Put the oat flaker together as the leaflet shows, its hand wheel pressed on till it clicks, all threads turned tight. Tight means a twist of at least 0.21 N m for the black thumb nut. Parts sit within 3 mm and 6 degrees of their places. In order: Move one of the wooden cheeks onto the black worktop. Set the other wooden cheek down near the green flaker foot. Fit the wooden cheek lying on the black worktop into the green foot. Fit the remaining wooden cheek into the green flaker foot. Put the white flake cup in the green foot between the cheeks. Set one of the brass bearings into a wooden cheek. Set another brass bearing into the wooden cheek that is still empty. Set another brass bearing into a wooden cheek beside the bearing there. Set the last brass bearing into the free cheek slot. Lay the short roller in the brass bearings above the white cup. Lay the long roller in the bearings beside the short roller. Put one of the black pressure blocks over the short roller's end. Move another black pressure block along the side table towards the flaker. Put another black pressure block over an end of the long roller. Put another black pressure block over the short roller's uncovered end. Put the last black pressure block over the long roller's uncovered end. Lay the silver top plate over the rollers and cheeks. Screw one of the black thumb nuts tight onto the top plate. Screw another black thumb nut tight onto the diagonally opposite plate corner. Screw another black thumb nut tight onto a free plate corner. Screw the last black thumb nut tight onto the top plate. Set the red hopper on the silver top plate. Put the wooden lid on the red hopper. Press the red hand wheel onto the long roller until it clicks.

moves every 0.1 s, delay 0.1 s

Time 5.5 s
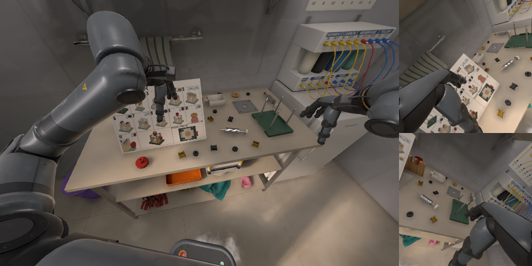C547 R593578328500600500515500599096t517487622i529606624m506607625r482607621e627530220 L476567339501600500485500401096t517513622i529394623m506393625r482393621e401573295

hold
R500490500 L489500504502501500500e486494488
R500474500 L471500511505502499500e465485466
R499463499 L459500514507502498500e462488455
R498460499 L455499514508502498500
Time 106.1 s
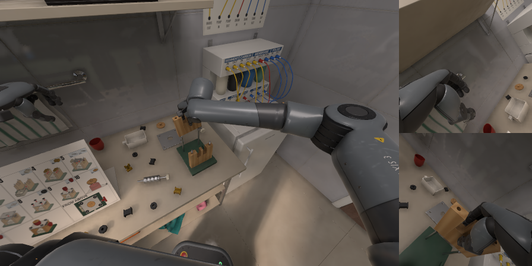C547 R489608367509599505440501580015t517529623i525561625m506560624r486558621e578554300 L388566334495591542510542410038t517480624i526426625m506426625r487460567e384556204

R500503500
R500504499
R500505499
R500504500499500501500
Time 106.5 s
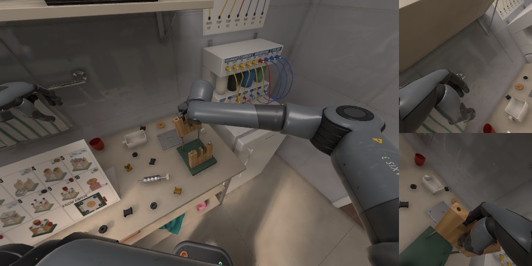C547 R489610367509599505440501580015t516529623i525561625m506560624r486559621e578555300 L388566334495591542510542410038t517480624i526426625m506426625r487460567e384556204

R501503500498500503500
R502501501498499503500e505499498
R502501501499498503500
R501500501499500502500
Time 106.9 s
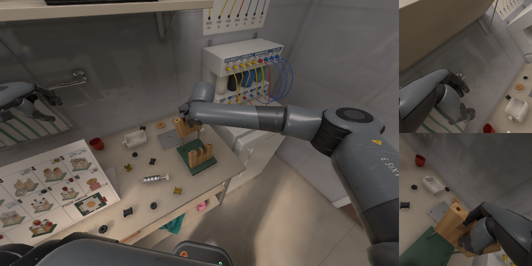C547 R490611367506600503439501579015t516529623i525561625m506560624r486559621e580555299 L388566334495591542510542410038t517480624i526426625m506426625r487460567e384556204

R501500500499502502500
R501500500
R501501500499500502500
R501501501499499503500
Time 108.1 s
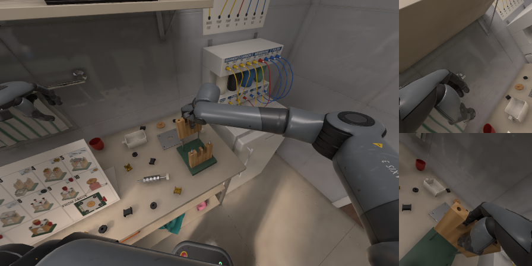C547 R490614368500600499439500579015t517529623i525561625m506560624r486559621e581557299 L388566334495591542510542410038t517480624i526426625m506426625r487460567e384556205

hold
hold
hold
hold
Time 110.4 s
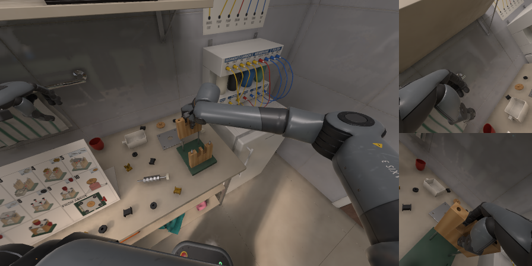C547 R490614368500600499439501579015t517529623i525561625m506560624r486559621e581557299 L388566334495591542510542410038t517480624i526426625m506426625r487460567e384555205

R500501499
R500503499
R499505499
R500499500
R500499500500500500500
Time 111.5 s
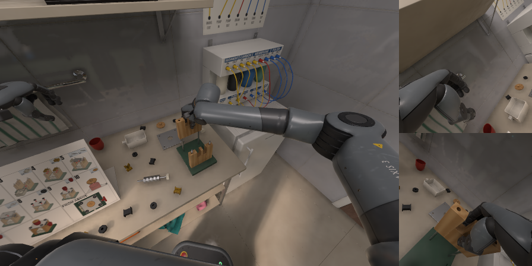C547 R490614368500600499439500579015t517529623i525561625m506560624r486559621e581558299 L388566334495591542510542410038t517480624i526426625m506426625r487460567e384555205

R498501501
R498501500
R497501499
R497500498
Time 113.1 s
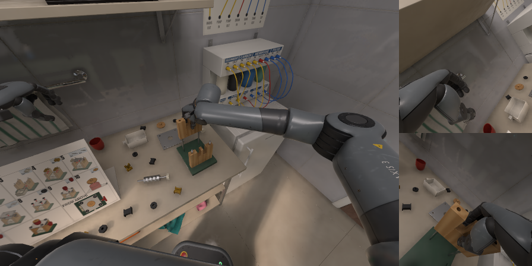C547 R491614368500600499439501579015t517529623i525561625m506560624r486559621e581558299 L388566334495591542510542410038t517480624i526426625m506426625r487460567e384555205

R499497499
R499498498 L499500499
hold
hold
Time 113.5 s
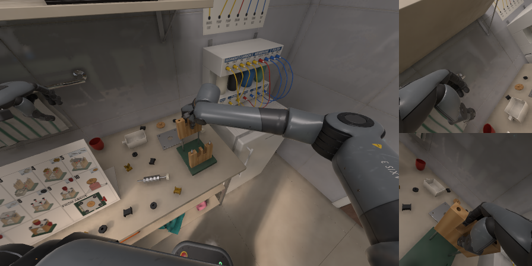C547 R490614368500600499439500579015t517529623i525561625m506560624r486559621e581558299 L388566334495591542510542410038t517480624i526426625m506426625r487460567e384555205

hold
R500500499
R499502499
R499505500
R499506500
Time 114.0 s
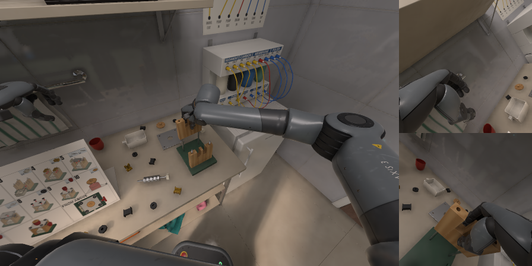C547 R490615368500600500439500579015t517529623i525561625m506560624r486559621e581559299 L388566334495591542510542410038t517480624i526426625m506426625r487460567e384555205

R499504499
hold
hold
hold
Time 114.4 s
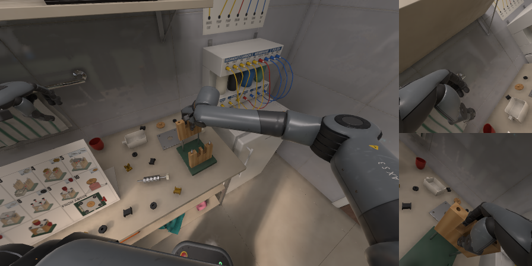C547 R490616368500600499439500579015t517529623i525561625m506560624r486559621e581559299 L388566334495591542510542410038t517480624i526426625m506426625r487460567e384555204

R499503499
R499508499
R499517499
R499525499
R499528499
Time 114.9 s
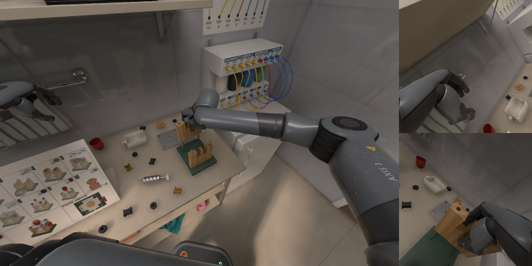C547 R490621368500600499439500580015t517529623i525561625m506560624r486559621e580563298 L388566334495591542510542410038t517480624i526426625m506426625r487460567e384556205

R499527499
R498526499e495511499
R498526498m500482490r500495498
R498524499
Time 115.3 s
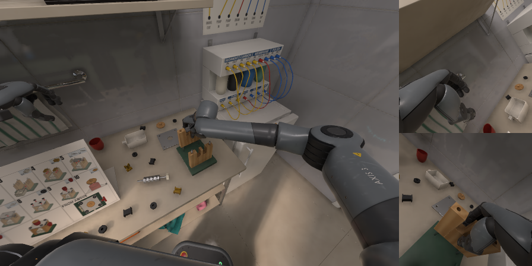C547 R490633368500600499439500580015t517529623i525561625m506560624r486559621e578568298 L388566334495591542510542410038t517480624i526426625m506426625r487460567e384555205

R499525498
R498520498
R498514499
R498508499
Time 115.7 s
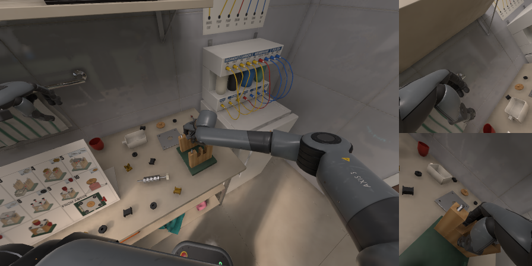C547 R490642368500600499439500580015t517528623i525561625m506559624r486558621e576573297 L388566334495591542510542410038t517480624i526426625m506426625r487460567e384555204

R498503498500499500500
hold
hold
Rt504532488i499482493m500486493r500497499
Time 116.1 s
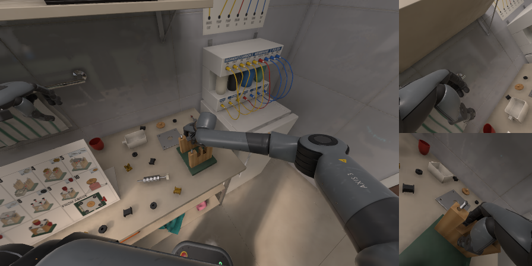C547 R490643368500600499439500579015t517528623i525561625m506559624r486558621e576573297 L388566334495591542510542410038t517480624i526426625m506426625r487460567e384556205

R498500498t501512497i500494498m500495498r500499500
R498499498t500499500i500501500m500501500r500501500
R499496498t500499500r500501500
R499479499t500499500i500502500m500502500r500502500
R499461500t500499500i500502500m500502500r500503500e507479504
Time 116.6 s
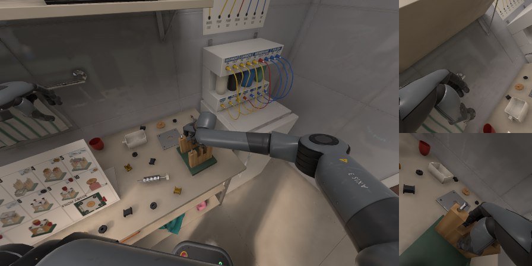C547 R490639368500600499439500579021t517525624i525563625m506562624r486560621e577571297 L388566334495591542510542410038t517480624i526426625m506426625r487460567e384555204

R500452500t500496500i500505500m500506500r499507500e509473504
R501455500t500492499i501510500m500511500r499510499e508474503
R501472500t500493499m500510500r499511500
Rt500497500r499508500
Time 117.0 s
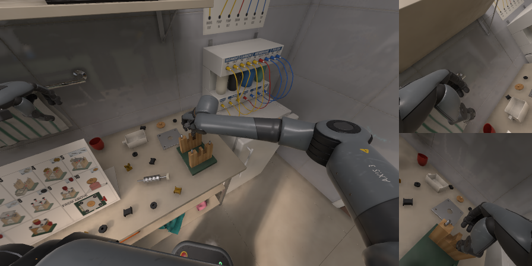C547 R490622368500600500439500579036t517519623i526572625m506571624r485570621e580562299 L388566334495591542510542410038t517480624i526426625m506426625r487460567e384555205

R500500500
Rt500501500
R500498500 L501501500
R500489500 L506506501499503501500e499506503
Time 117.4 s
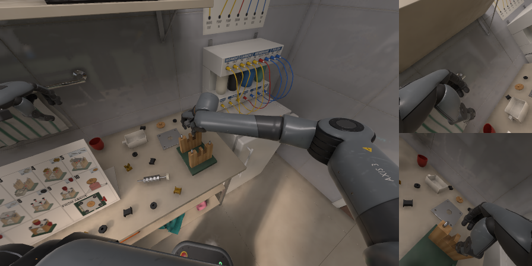C547 R490622368500600499439500579038t517519623i526574625m506574624r485574621e580562299 L388566334495591542510542410038t517480624i526426625m506426625r487460567e384556205

R503479499500501500500 L512514503498507502500e498514506
R517475495501503501500 L518523505497511503500e498520510
R533477490502506501500 L523530507496514504500e497521513
R545484487503508501500 L526532507496515505500e497520515
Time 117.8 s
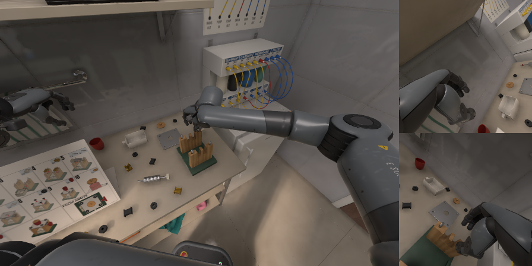C547 R497612366499600501443498582038t517519623i526574625m506574624r485574621e589557296 L395576336497592538494538408038t517480624i526426625m506426625r487460567e384563209

R551492485503509501500 L527532507495515505500e497521517
R553495484503510501500 L527531507495515505500e498522519
R552496483503510501500 L526533508495515504500e497513518
R550495484503509501500 L525533507496515504500
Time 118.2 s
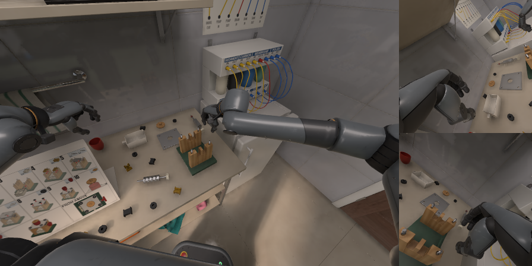C547 R519609360498600507455493589038t517519623i526574625m506574624r485574621e607556284 L407590339498595532471530409038t517480624i526426625m506426625r487460567e382571216

R551495484503509501500 L524531507496515504500
R552496484503510501500 L521526505496512503500
R552495484503510501500 L515518504497509503500
R551495484503509501500 L508509502
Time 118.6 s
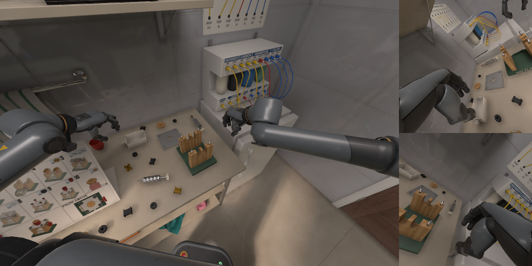C547 R541607353497599513468487594038t517519623i526574625m506574624r485574621e621554267 L415601342498596527453523415038t517480624i526426625m506426625r487460567e379568223

R551495484504509500500e522483456 L502503500
R551495484504509500500
R550495484503509501500
R551495484503510501500
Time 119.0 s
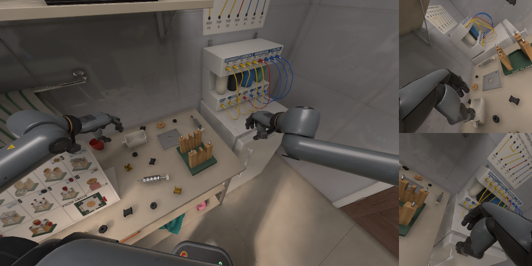C547 R563605347498598519481481596038t517519623i526574625m506574624r485574621e630547248 L416602342498596527452523415038t517480624i526426625m506426625r487460567e379568224

R551495484503510501500
R551495484503509501500
R549495485503509501500
R540496488503508501500
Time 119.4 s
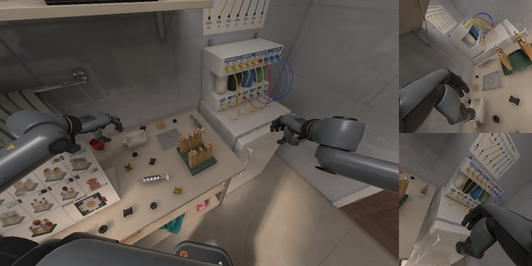C547 R585602340499597524496476597038t517519623i526574625m506574624r485574621e630537229 L416602342499596527453523415038t517480624i526426625m506426625r487460567e379568223

R528498491502505501500
R515499496
R505500499500501499500
hold
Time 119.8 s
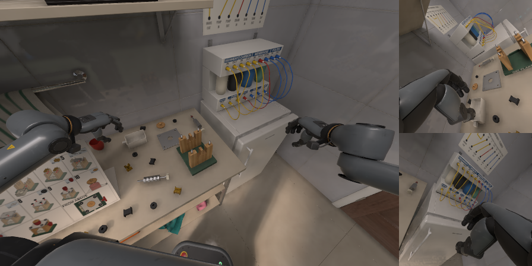C547 R593602338500597526500474597038t517519623i526574625m506574624r485574621e629533224 L416602342498596527453523415038t517480624i526426625m506426625r487460567e379568223

hold
hold
Le505522502
Le511543503
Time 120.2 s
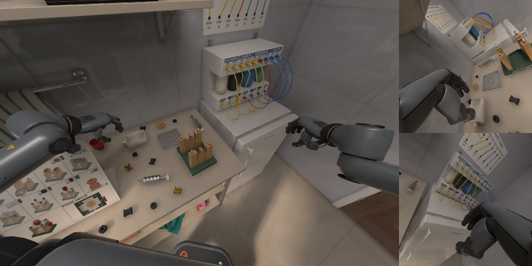C547 R593602338501597526500474597038t517519623i526574625m506574624r485574621e629533224 L416602342498596527453523415038t517480624i526426625m506426625r487460567e380571224

L500500501e516551506
Le521551510
L500499500e525550513
Le529548516
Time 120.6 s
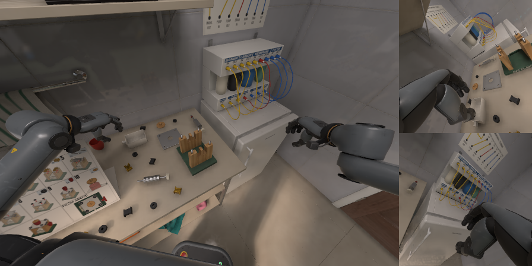C547 R593601338501597526500474597038t517519623i526574625m506574624r485574621e629533224 L416602342499596527453523415038t517480624i526426625m506426625r487460567e389593227

Le532546519
Le536542522
L500499501e539538525
Le541533527
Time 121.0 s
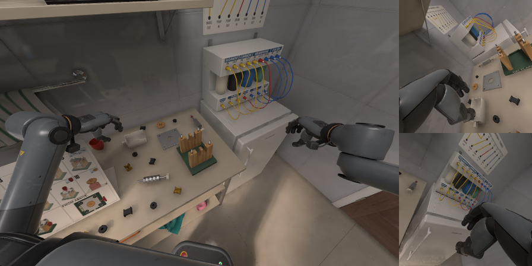C547 R593601338501597526500474597038t517519623i526574625m506574624r485574621e629533224 L416602342499596527452524415038t517480624i526426625m506426625r487460567e404611236

Le543529529
Le544524530
L500499500e546519532
L499499500e545513533
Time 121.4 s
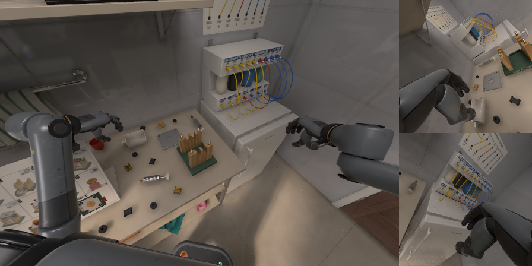C547 R593602338501597526500474597038t517519623i526574625m506574624r485574621e629533224 L416602342499596527452524415038t517480624i526426625m506426625r487460567e423622249

Le540507530
L500500500
hold
hold
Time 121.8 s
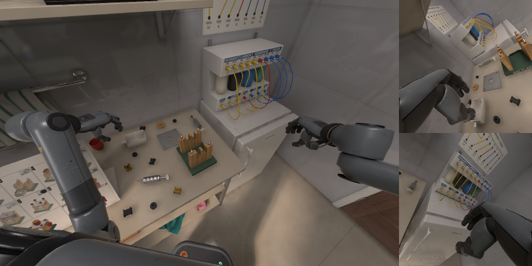C547 R593602338501597526500474597038t517519623i526574625m506574624r485574621e629533224 L416602342499596527452523415038t517480624i526426625m506426625r487460567e433624257

hold
hold
L501505510499503501500e492498501
L501511521498506502500e482495503
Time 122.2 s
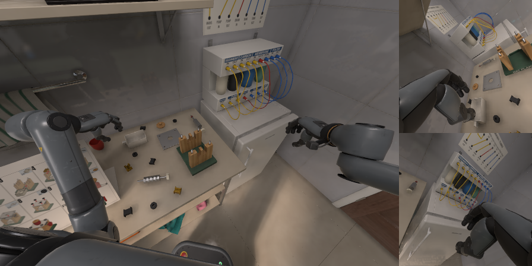C547 R593602338501597526500474597038t517519623i526574625m506574624r485574621e629533224 L416603344499596526451522416038t517480624i526426625m506426625r487460567e432624257

L499517532498509503500
L499521540497512503500
L500523545496513504500
L501523546496513504500
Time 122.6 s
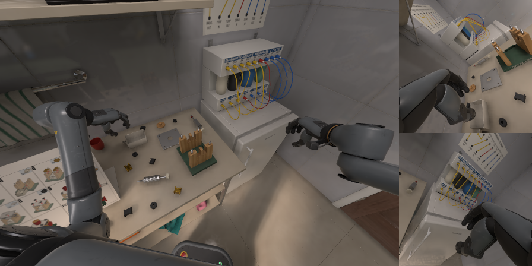C547 R593601338501597526500474597038t517519623i526574625m506574624r485574621e630533224 L416611360498598521437515424038t517480624i526426625m506426625r487460567e424619266

L501523545497513504500
L500523545497513504500
L500523544497513504500
L500524544497513505500
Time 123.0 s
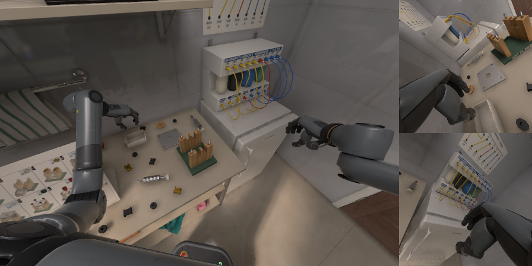C547 R593601338501597526500474597038t517519623i526574625m506574624r485574621e629533224 L416622379496599516422507437038t517480624i526426625m506426625r487460567e420609281

L500529539497513505500
L500533531497512504500
L500531517498509503500
L500525506499506502500
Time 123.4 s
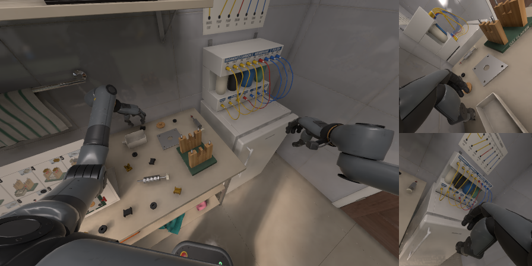C547 R593602338501597526500474597038t517519623i526574625m506574624r485574621e629533224 L416635391493599512413500451038t517480624i526426625m506426625r487460567e420598293

L500514500
L500504499
hold
hold
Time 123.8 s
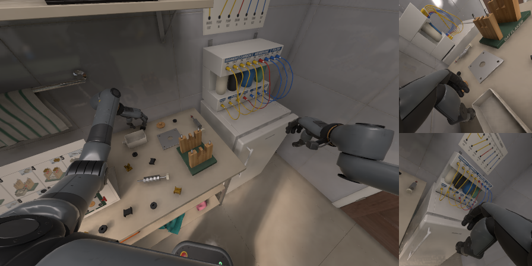C547 R593602338501597526500474597038t517519623i526574625m506574624r485574621e629533224 L416638392493599512411499453038t517480624i526426625m506426625r487460567e421598294

hold
hold
hold
L501500501
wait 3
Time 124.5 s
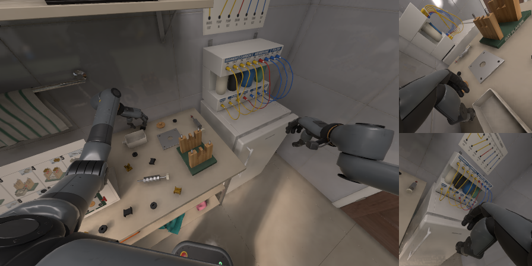C547 R593602338501597526500474597038t517519623i526574625m506574624r485574621e629533224 L416638392493599512411499453038t517480624i526426625m506426625r487460567e421598294

L508509494501500499500t500497500i500505500m500503500
L516519489t500494500i499507500m500505500
L515524490i499507500m500505500
L508524495500500499500t500495500i499507499m500505500
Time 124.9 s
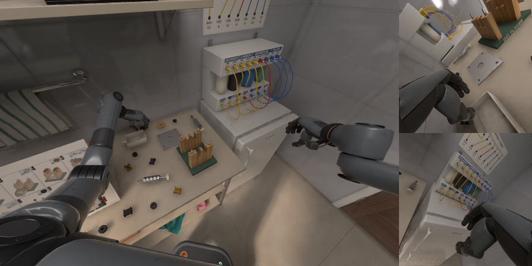C547 R593602338501597526500474597038t517519623i526574625m506574624r485574621e629533224 L420644389494599513411500453030t517477624i525431625m506430625r487460567e423603290

L503524498t500495500i499507499m500505500
L501522499i499507500m500505500
L500514499t500495500m500505500
Lt500495500i500505500m500505500
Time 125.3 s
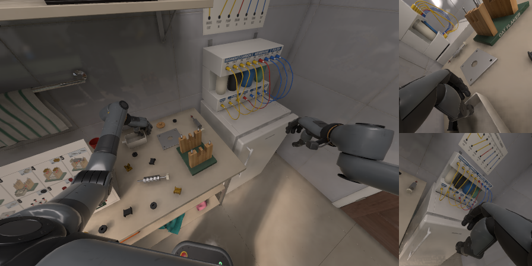C547 R593602338501597526500474597038t517519623i526574625m506574624r485574621e629533224 L422653388495599512412501453017t517471624i525439625m506436625r487460567e424604289

Lt500495500i499506500m500505500
Lt500495500i499506500m500505500
Lt500494500i499506500m500505500
Lt500494500m500505500
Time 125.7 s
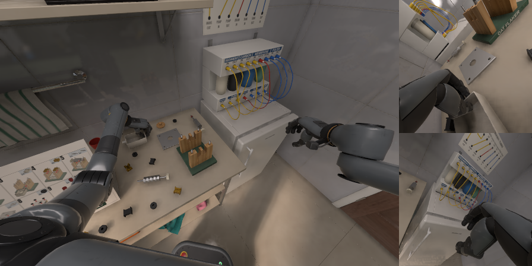C547 R593602338501597526500474597038t517519623i526574625m506574624r485574621e629533224 L422654388494599513412501453005t517465624i524446625m506442625r487460567e424605289

Lt500498500m500505500
Lt501491497i499507498m500503498
Lt503475489i499515494m500509494r500500498
Lt505462479i498523489m500515490r500500497
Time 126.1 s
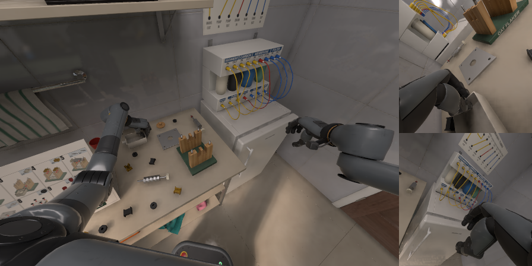C547 R593602338501597526500474597038t517519623i526574625m506574624r485574621e629533224 L422653388494599513412501453000t517463624i524447626m506447624r487460567e424605289

Lt507459476i498525487m500518489
Li498526487r500500497
Lr500500497
L500499500t508460476
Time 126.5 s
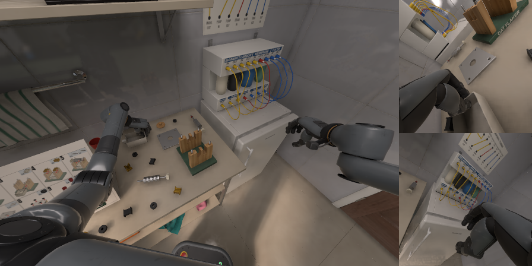C547 R593602338501597526500474597038t517519623i526574625m506574624r485574621e629533224 L422654388495599513412501453000t516461623i524448625m506447623r487460563e424605289

L500494500r500500497e503501501
L500488500
L500485500
L500485500r500499498
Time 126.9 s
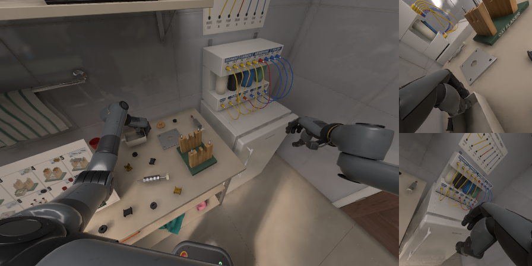C547 R593602338501597526500474597038t517519623i526574625m506574624r485574621e629533224 L422650388495599513412501453000t516460623i524448625m506447623r487460559e424605289

L500491500
L500497500
Li498526486r500499498
hold
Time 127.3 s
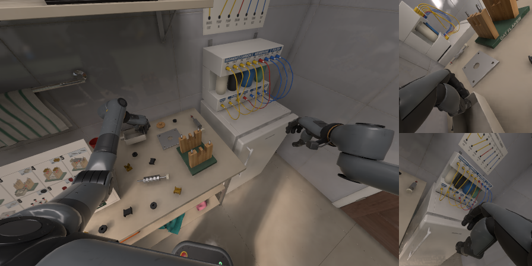C547 R593601338501597526500474597038t517519623i526574625m506574624r485574621e629533224 L422647388495599513412501453000t516460623i524448625m506447623r487459558e424604289

hold
L500488500
L501476500
L507465502
